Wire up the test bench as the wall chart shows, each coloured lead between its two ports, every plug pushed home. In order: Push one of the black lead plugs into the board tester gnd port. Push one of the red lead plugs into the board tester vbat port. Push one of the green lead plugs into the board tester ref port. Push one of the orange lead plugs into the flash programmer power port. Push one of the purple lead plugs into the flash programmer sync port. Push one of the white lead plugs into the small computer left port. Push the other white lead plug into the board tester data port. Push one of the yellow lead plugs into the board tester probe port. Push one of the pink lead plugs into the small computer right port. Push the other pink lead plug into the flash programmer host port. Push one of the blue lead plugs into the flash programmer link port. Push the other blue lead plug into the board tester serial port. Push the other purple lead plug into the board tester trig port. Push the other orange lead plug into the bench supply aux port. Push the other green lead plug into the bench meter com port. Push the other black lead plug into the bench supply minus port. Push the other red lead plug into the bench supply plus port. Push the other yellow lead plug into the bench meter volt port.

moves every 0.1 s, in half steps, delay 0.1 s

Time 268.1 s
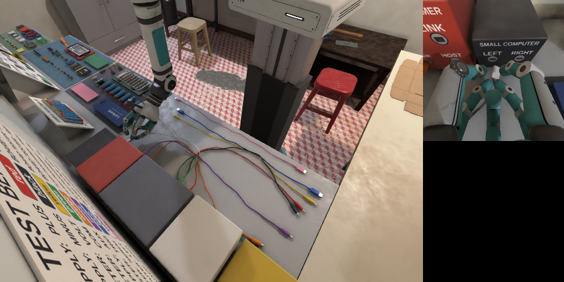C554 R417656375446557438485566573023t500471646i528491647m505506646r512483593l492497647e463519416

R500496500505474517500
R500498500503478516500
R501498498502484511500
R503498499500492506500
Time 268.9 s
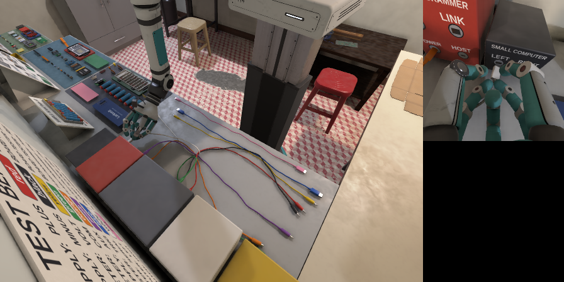C554 R417656374452552429462561570023t500471646i528491647m505507646r512483593l492497647e462522421

R500498500
R498496499
R497496497
R496498494
R496498494
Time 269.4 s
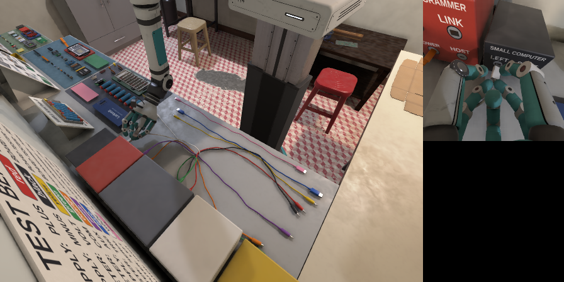C554 R416655373452552429462561570023t500471646i528491647m505507646r512483593l492497647e462522420

R498496495m498498498
R498496495m497496497
R498498495m497494497
R498498495
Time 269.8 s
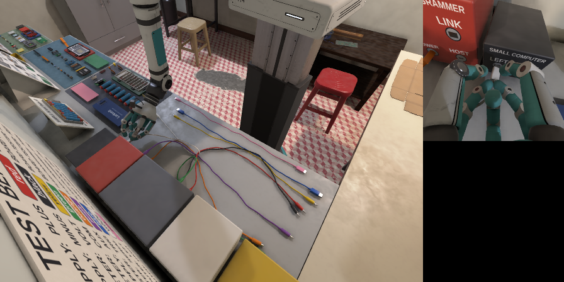C554 R416655373452552429462561570022t500471646i528491647m504506645r512483593l492497647e462522420

Rm499494498
hold
Rm500496499
Rm501500500
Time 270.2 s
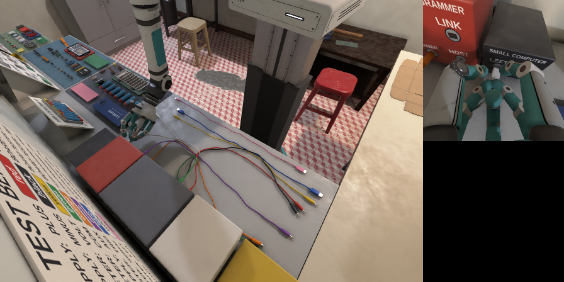C554 R415655372452552429462561570020t500471646i528491647m503502644r512483593l491497647e462522420

Rm500503500l505501497
Rm499503500l507501495
Rm499503501l509501495
Rl505501497
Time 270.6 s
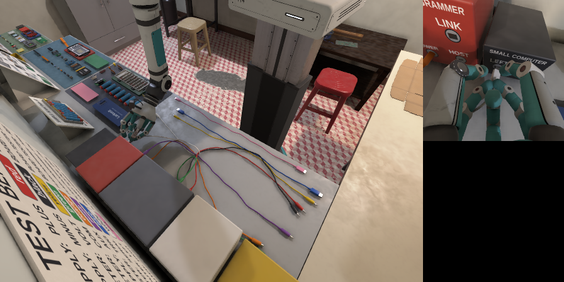C554 R415655372452552429462561570022t500471646i528491647m505504645r512483593l493498645e462522419

Rl502501499
Rl501501500
hold
Rl500501500
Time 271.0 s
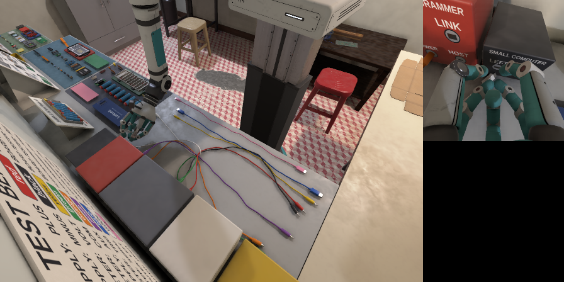C554 R415655372452552429462561570023t500471646i528491647m505506646r512483593l494498645e462522419

Rl501500500
hold
R503498503
R505498504l501500499
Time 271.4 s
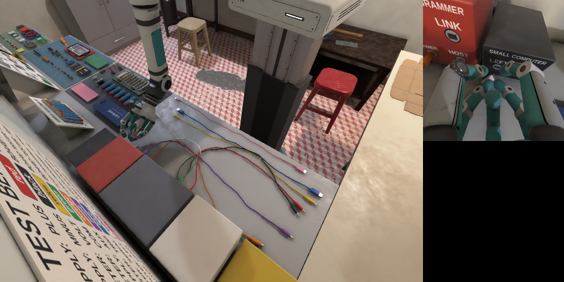C554 R415655372452552429462561570023t500471646i528491647m505506646r512483593l494498646e462522419

R505498504
R505498504
hold
hold
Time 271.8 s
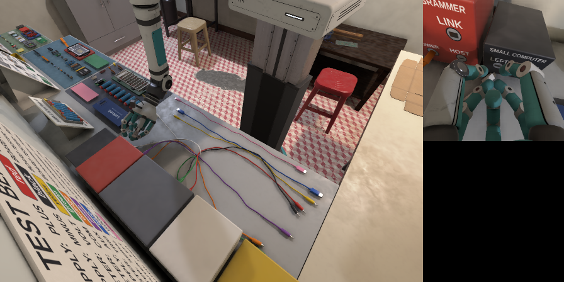C554 R416655373452552429462561570023t500471646i528491647m505506646r512483593l494497646e462522420

hold
Rm502504500l496499500
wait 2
Rm503504500l495499501
hold
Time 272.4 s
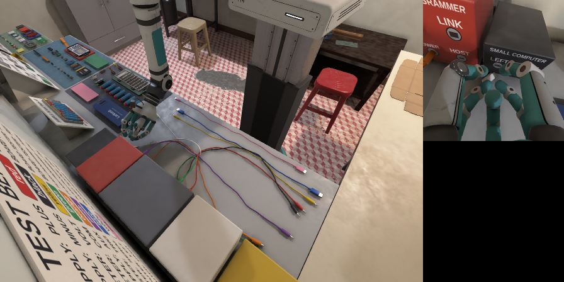C554 R416655373452552429462561570025t500471646i528491647m506509646r512483593l490497645e462522420

hold
Rm501501501
Rm500500501
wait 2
R504498501500504500500
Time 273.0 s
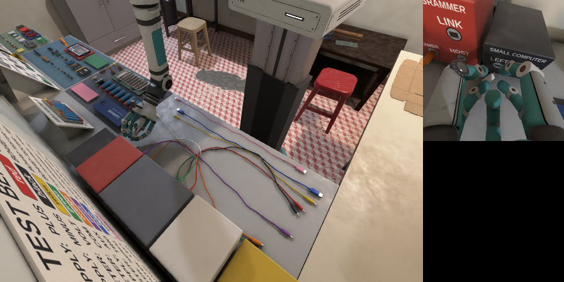C554 R416655373452552429462561570027t500471646i528491647m509512647r512483593l487496646e462522420

R508498501501510498500
R515496501501518496500
R518494502502526494500
R522496503500532494500
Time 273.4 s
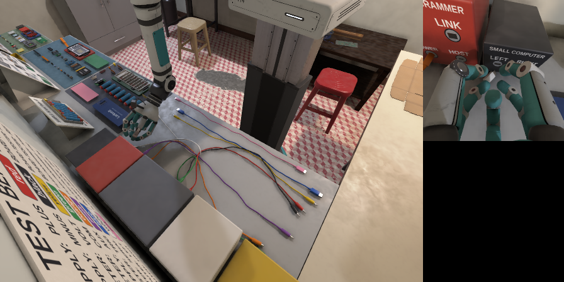C554 R417655373446553434470561574027t500471646i528491647m508511647r512483593l487496646e462521418

R522496503500534494500
R522496503500536494500
R522494503498536493500
R523496502498536493500
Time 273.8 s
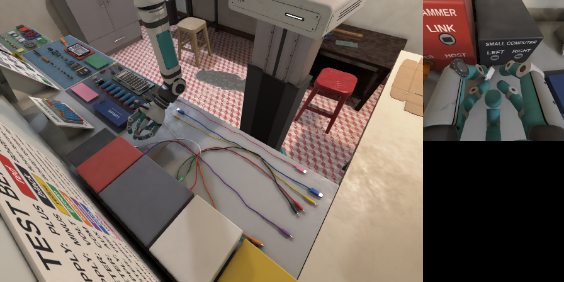C554 R422654374434556449493562578027t500471646i528491647m508511647r512483593l487496646e465518408

R522496503498536493500
R522496503498536493500
R520496503498536493500
R520496503498534495500
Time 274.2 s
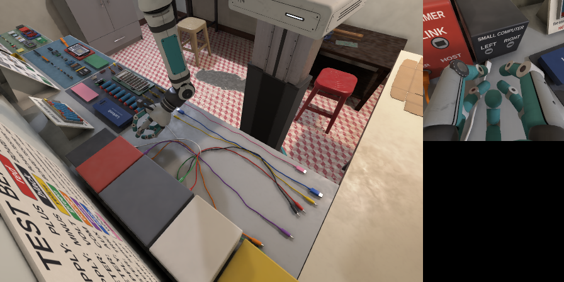C554 R426654375427559467517563576027t500471646i528491647m508511647r512483593l487496646e469515397

R518496502498530495500
R514496503499524497500
R510496501499516497500
hold
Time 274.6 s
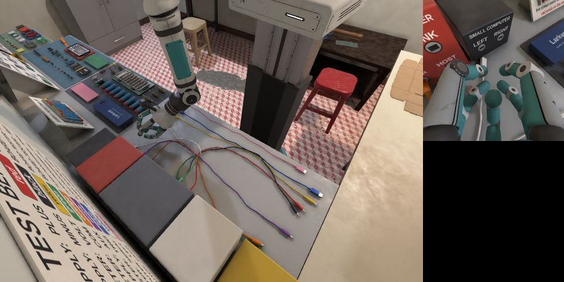C554 R429653376423561481534564569027t500471646i528491647m508511647r512483593l487496646e474513387

R501498503500502500500
hold
hold
R495502496
R491506490499498502500
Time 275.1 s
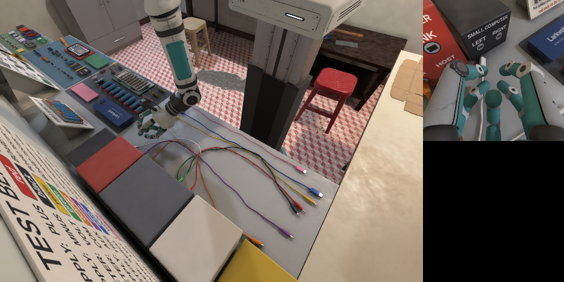C554 R429653376423562482535564569027t500471646i528491647m508511647r512483593l487496646e475513386

R484514484499496502500
R476518477499494504500
R475520474499494504500
R475520474499494502500
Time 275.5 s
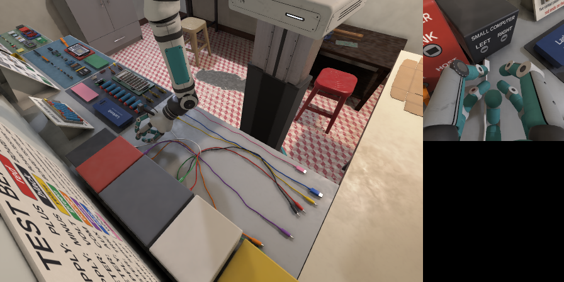C554 R426656373423560480532564569027t500471646i528491647m508511647r512483593l487496646e475517386

R481514481499496502500
R489508490
R497504497499498502500
hold
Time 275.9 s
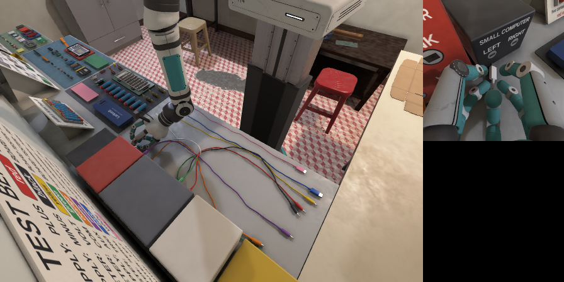C554 R421660368422559478530565570027t500471646i528491647m508511647r512483593l487496646e475521385

hold
hold
R497504501498500499500
R494510500
R494514500
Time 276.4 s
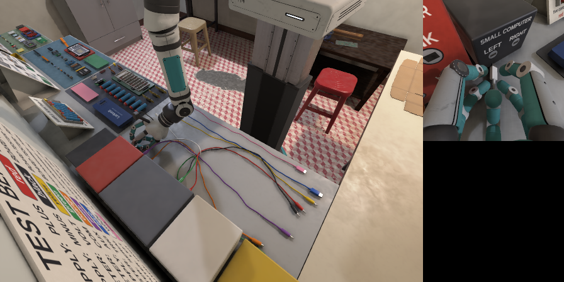C554 R421660368422558477529566570027t500471646i528491647m508511647r512483593l487496646e475522386

R496514501501500498500
R497510501
R497506501
hold
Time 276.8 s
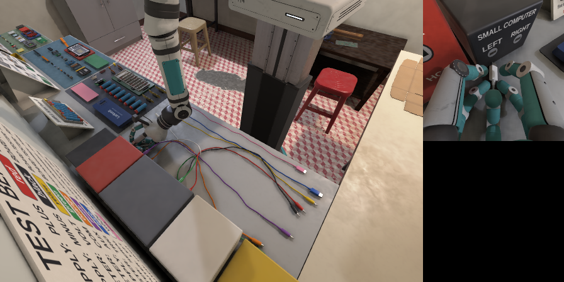C554 R420664367423559477529565570027t500471646i528491647m508511647r512483593l487496646e475525386

Rl499500501
Rm499503500
Rl498501501
Rm495498499l503503499
Rm495499499l503504499
Rm495499499
